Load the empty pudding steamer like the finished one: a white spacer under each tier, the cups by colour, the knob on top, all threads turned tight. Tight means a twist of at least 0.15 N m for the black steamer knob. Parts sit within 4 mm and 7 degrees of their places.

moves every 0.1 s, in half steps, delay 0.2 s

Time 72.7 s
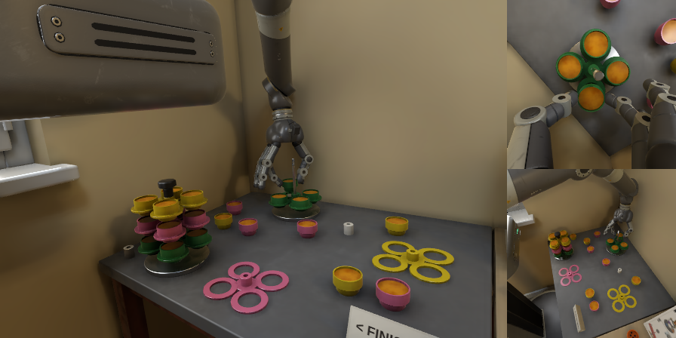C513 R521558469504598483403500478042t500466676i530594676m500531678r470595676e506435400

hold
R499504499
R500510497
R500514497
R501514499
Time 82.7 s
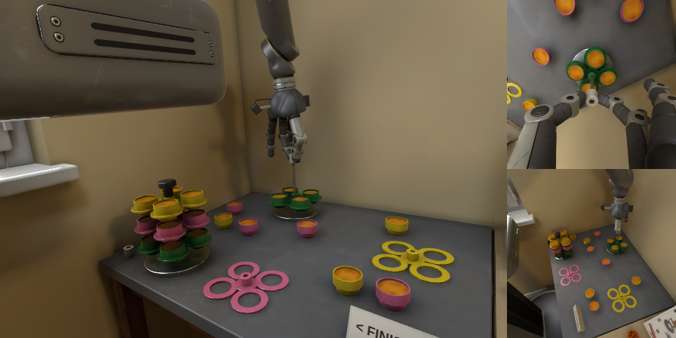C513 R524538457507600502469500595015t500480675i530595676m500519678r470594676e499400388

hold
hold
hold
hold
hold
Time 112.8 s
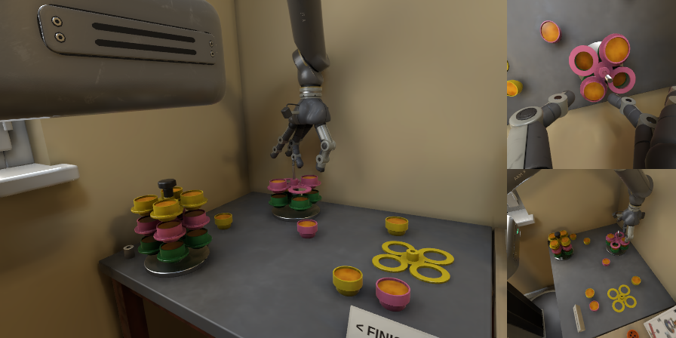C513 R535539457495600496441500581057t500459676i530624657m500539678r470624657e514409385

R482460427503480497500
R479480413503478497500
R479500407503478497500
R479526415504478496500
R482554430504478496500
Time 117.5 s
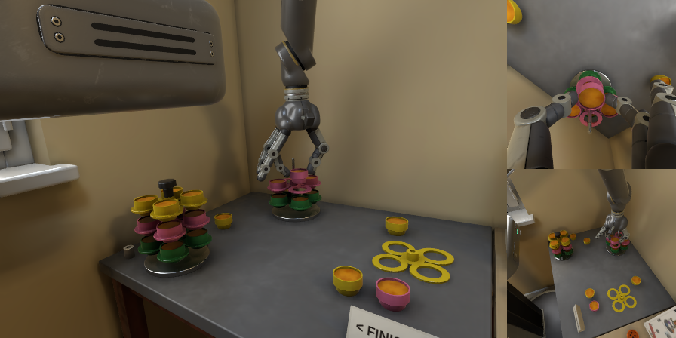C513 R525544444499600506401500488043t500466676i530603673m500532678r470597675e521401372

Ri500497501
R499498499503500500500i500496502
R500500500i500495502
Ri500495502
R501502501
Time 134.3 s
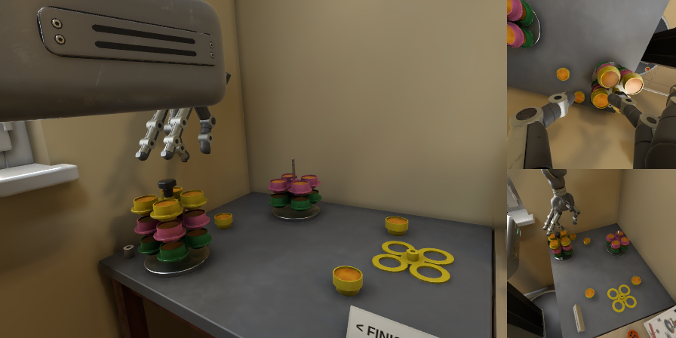C513 R463522411502600500463501407056t500459676i530625657m500539678r470623658e498375361

R460530461500488503500
R477522478499494501500
hold
hold
R500500500
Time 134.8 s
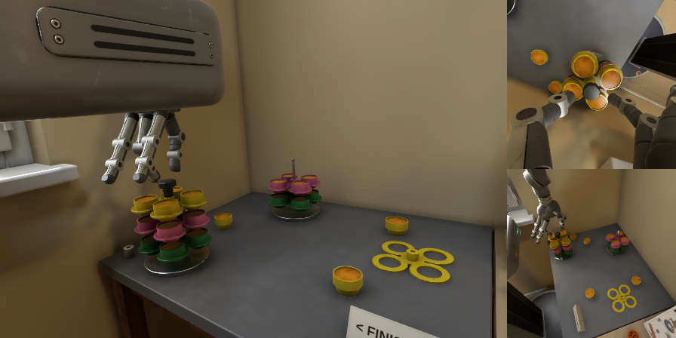C513 R451528399500600500476500403057t500459676i530625657m500539678r470623658e491375365

hold
hold
hold
R503510500t500505500m500495500
R504520501t500503500i500499501m500496500r500501499
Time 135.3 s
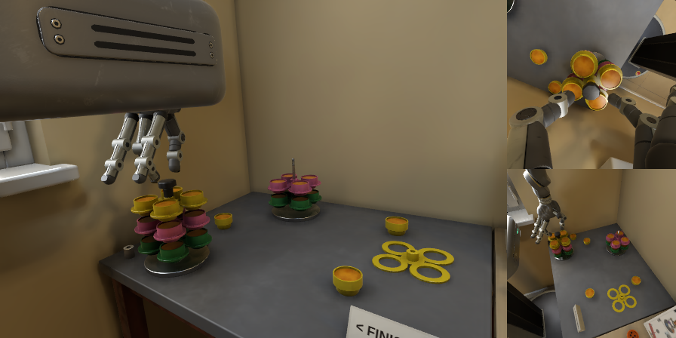C513 R451528399500600500476500403057t500459676i530625657m500539678r470623658e491375365

R504524501i500499500m500497500
R503524500t500503500m500496500
R500518500t500506499i500496503m500491498r500499501
R500512500t500502500i500501499m500497500r500502498
Ri500502499m500502500r500503497
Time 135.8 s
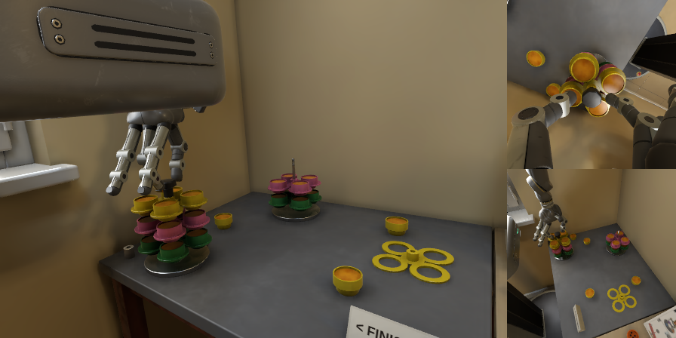C513 R452534399500600500476500403045t500464676i530623658m500532678r470622659e491378370

Rr500503497
R500500500r500504497
Rt500499500
Rt500504500m500497500r500502498
Rt500512500m500489500
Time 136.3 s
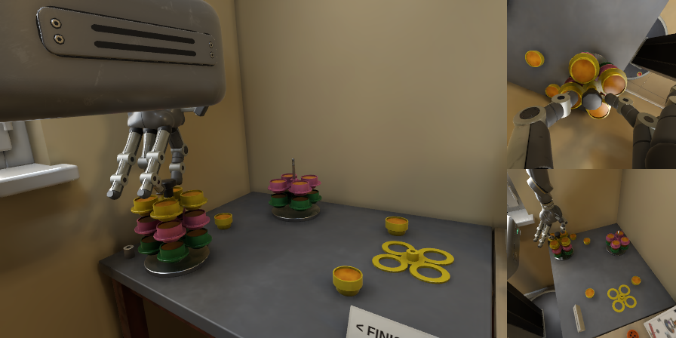C513 R452535400500600500476500403046t500464676i530625657m500534678r470624658e490379371

hold
Rt500503500m500497500
Rt500504498i500498501m500491497r500497502
Rt500513495i500495504m500478492r500493506
Rt500522491i500493506m500466485r500493506
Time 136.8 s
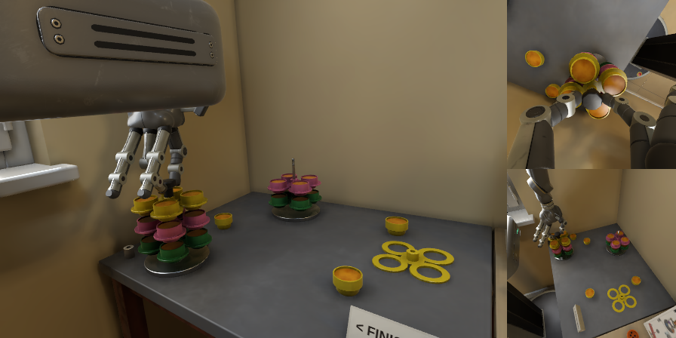C513 R452534400500600500476500403032t500472676i530624658m500527678r470624658e490379371

Ri500492506r500492506
Rt500523491i500492506m500466485r500492506
Rt500522492i500492506r500492506
Ri500492505r500492505
R500494500i500492505r500492505
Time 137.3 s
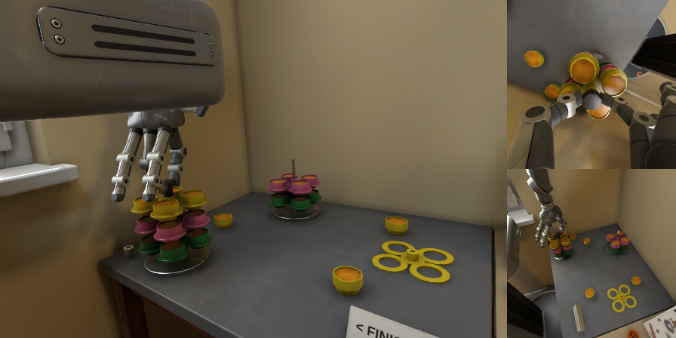C513 R452535399500600500476500403028t500474675i530614665m500525677r470613666e490379371

R500490500i500492505r500492505
R499486501i500492505r500492505
R499482501i500492505r500492504
R497484500
R497488500
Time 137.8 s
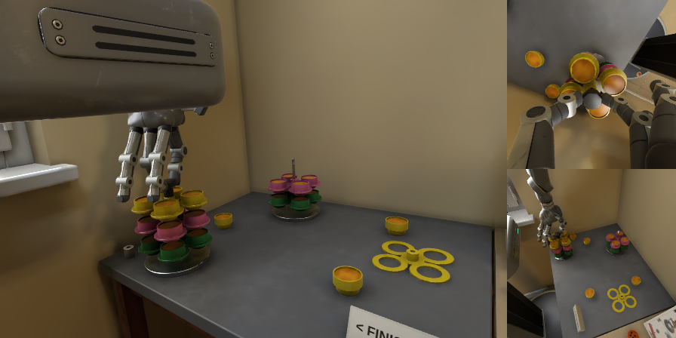C513 R452533399500600500476500403027t500475675i530601674m500525678r470600674e491378370

Ri500499500m500466484r500497501
hold
hold
R499490501i500498500
R501488501
R503488500i500497501
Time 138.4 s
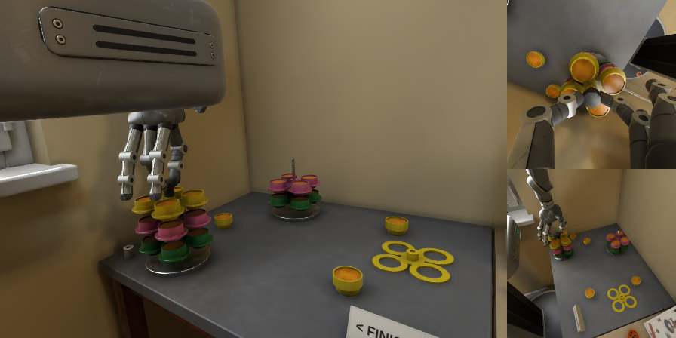C513 R453533399500600500476500403027t500475675i530597675m500525678r470595676e491378369

R503490500
hold
R503500503t500514494m500474489
hold
Rt500509496m500478490
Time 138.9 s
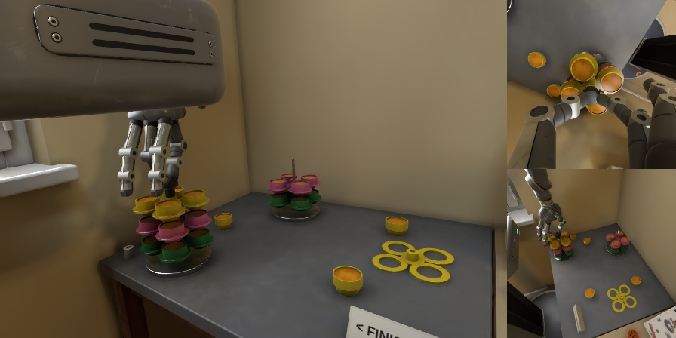C513 R453531399500600500476500403012t500483672i530594676m500519675r470595676e491376367

Rt500508497i500501500m500479491
Rt500502499i500508496m500487495r500508496
Rt500490502i500517491m500503500r500520489
Rt500482503i500522487m500514502r500522487
Rt500480504i500520487m500517503r500516489
Rt500484503i500515489m500517503r500513490
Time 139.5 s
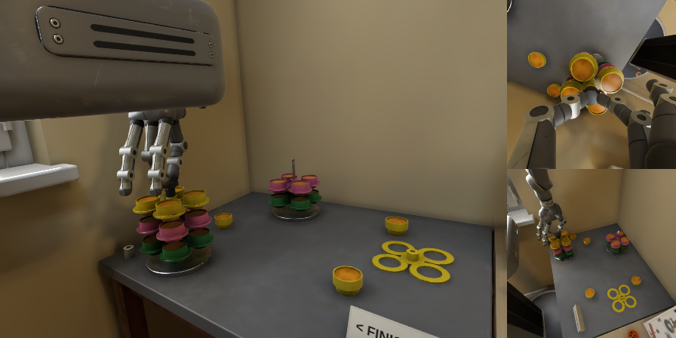C513 R453531399500600500476500403013t500483672i530602673m500519675r470603672e492377367

Rt500493501m500507501
Rt500498500m500501500
R500500500i500503497m500498500
R497502500
R496504499i500503497
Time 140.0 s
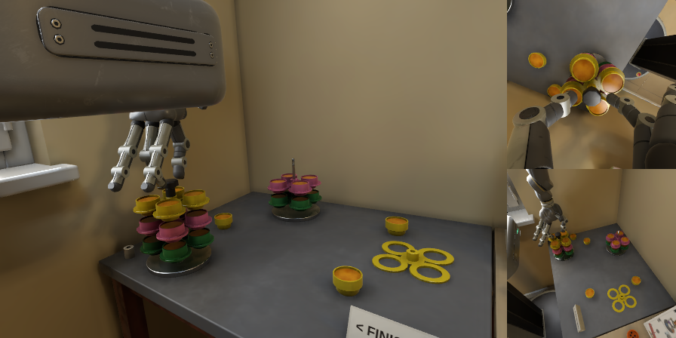C513 R454531399500600500476500403050t500463676i530622659m500536678r470624657e492377367

R496512499
R499518499i500504496
R500520500
R500518500
R500512500
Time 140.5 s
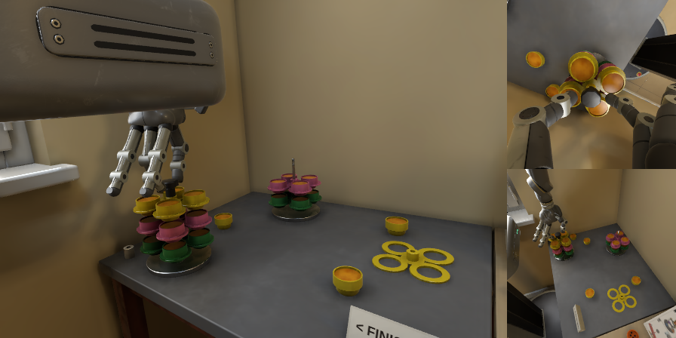C513 R453534399500600500476500403047t500464676i530622659m500534678r470625657e491378370

R500508500
hold
hold
hold
Rt500508500i500503498m500491500
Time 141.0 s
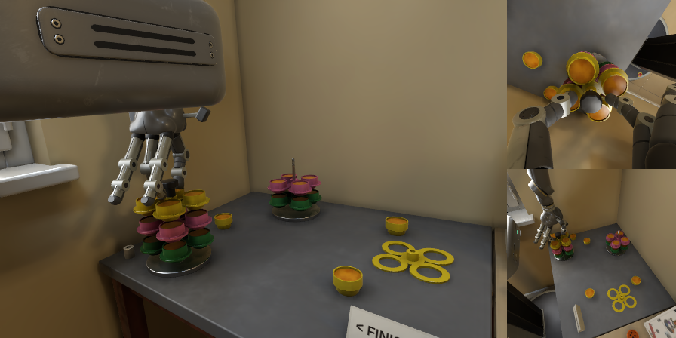C513 R453537399500600500476500403047t500464676i530622659m500534678r470625657e490380373

Rt500512500m500488500
Rt500512500m500488500
Rt500512500m500489500
Rt500504498i500498501m500493497r500499501
Rt500513494i500493506m500479490r500496504
Rt500522489i500493506m500466482r500492507
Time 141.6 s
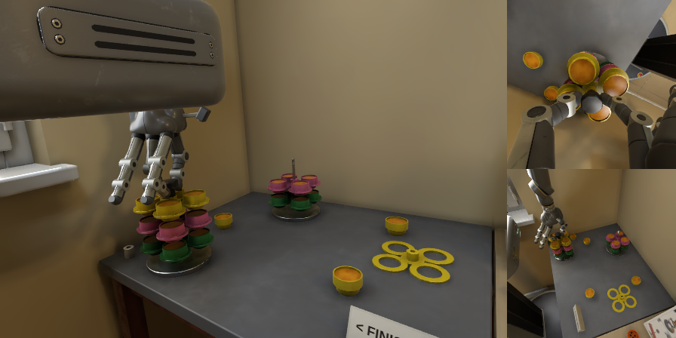C513 R453537399500600500476500403026t500474677i530624657m500523679r470625657e490380373

Rt500524489i500492506m500466482r500491507
Rt500526489i500492506m500464482r500492507
R500494497t500525490i500492506r500492506
R500490497i500492505r500492505
R500486497t500524490i500492505r500492505
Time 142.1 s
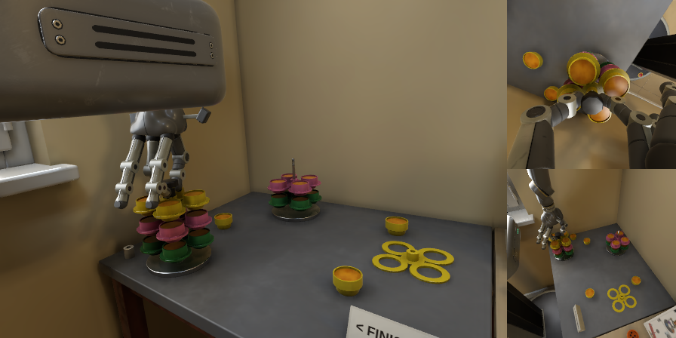C513 R453538399500600500476500403021t500476674i530613666m500520676r470614666e489380373

R500480497i500492505r500494504
R500476497i500492505r500493504
R499472499i500491504m500464481
R500474500i500494503r500497501
R499478501i500496502r500497501
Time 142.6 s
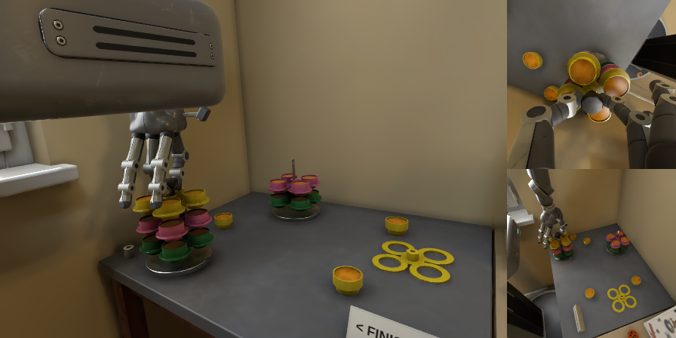C513 R453537399500600500476500403021t500475675i530601673m500520677r470603673e490380372

R499464501i500497501r500497501
R499466499r500495502
hold
hold
R507488498
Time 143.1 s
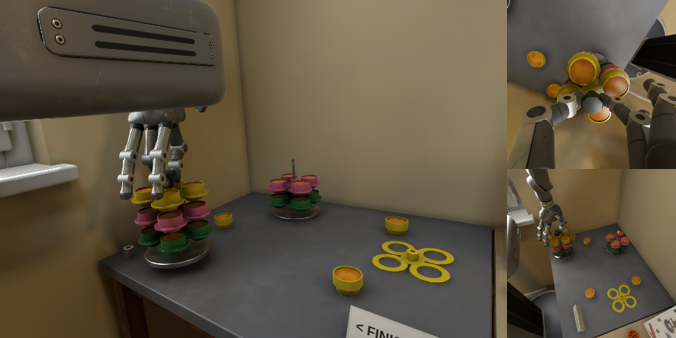C513 R453533399500600500476500403021t500475675i530594676m500520677r470597675e491377369

R514486497
R523484494
R528484494
R534484494
R538486492
